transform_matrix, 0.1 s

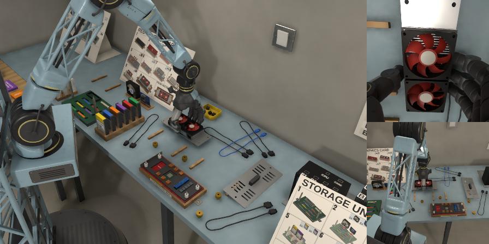R 633 117 45, 1 0 -100, 89 45 1, 71, tips 0 -49 176, 30 45 178, 0 45 178, -30 45 178. Base. Camera 275 -1038 983, 23 76 -61, 96 -28 0
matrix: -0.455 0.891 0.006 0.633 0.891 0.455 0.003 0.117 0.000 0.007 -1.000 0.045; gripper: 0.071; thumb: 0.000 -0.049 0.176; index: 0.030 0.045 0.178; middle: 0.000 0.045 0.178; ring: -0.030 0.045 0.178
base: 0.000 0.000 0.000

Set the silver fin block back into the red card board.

matrix: -0.455 0.891 0.006 0.633 0.891 0.455 0.004 0.117 0.001 0.007 -1.000 0.048; gripper: 0.055; thumb: 0.000 -0.024 0.171; index: 0.030 0.031 0.176; middle: 0.000 0.031 0.176; ring: -0.030 0.031 0.176
